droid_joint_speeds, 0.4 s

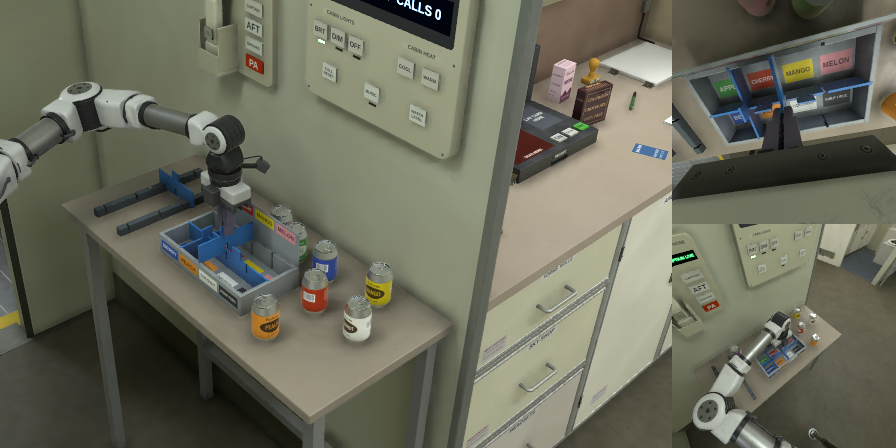R joints -36 95 83 104 84 96 103, 714 -138 108, 0 1 -100, 14 -99 -1, 3. Torso joints 631. Base. Camera 5 -1488 1152, 49 67 -56, 82 -57 4

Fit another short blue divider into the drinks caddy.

[-0.01, -0.03, 0.04, 0.02, 0.03, -0.03, 0.00, 1.00, 0.000, 0.000, 0.000, 0.000]
